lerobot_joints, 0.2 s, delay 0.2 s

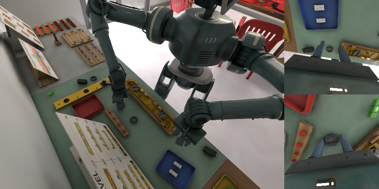R joints -61 142 32 114 -80 46 124, 403 -228 17, 0 1 -100, -90 -43 0, 51. L joints 107 34 -112 101 -78 75 -137, 458 136 113, 0 -1 -100, -34 -94 1, 45. Torso joints 368. Base. Camera 776 105 707, -56 -30 -77, -52 85 5
{"right_j1.pos": -60.9, "right_j2.pos": 142.3, "right_j3.pos": 31.7, "right_j4.pos": 113.7, "right_j5.pos": -79.9, "right_j6.pos": 45.8, "right_j7.pos": 124.4, "right_grip.pos": 46, "left_j1.pos": 107.1, "left_j2.pos": 34.0, "left_j3.pos": -112.5, "left_j4.pos": 101.0, "left_j5.pos": -77.9, "left_j6.pos": 74.9, "left_j7.pos": -137.1, "left_grip.pos": 41, "t1.pos": 367.5, "forward.pos": 0.0, "left.pos": 0.0, "turn_left.pos": 0.0}

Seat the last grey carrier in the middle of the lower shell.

{"right_j1.pos": -60.9, "right_j2.pos": 142.3, "right_j3.pos": 31.7, "right_j4.pos": 113.7, "right_j5.pos": -80.0, "right_j6.pos": 45.8, "right_j7.pos": 124.4, "right_grip.pos": 32, "left_j1.pos": 107.1, "left_j2.pos": 34.0, "left_j3.pos": -112.4, "left_j4.pos": 101.0, "left_j5.pos": -77.9, "left_j6.pos": 74.9, "left_j7.pos": -137.1, "left_grip.pos": 41, "t1.pos": 367.5, "forward.pos": -0.1, "left.pos": 0.1, "turn_left.pos": 0.0}
